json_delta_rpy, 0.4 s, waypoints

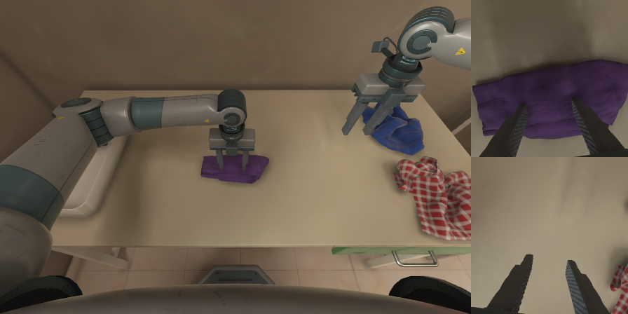R 529 -349 984, 0 0 -100, 0 -100 0, 50. L 507 9 827, 0 0 -100, -2 -100 0, 66. Base. Head 0 55. Camera 128 -2 1423, 57 0 -82, 0 -100 0

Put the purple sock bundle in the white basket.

{"left": {"position": {"x": -0.1, "y": 0.2, "z": -8.2}, "grip": 0.44}, "head": {"pan": 0.2, "tilt": 0.0}}
